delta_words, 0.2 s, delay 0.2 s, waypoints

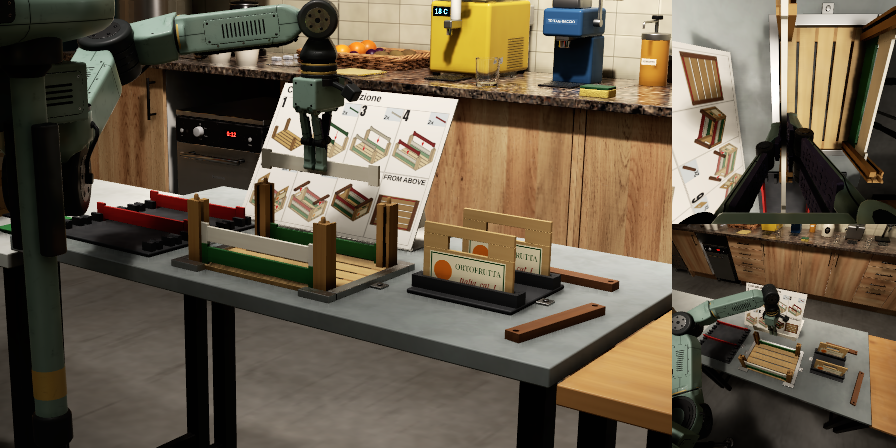R -28 356 1942, 0 100 1, -61 1 -79, 5. Base. Camera 522, 0 24 97, 100 -1 0

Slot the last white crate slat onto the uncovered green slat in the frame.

R right 12 down 13 near 8 ccw 1 close 5 B500500500
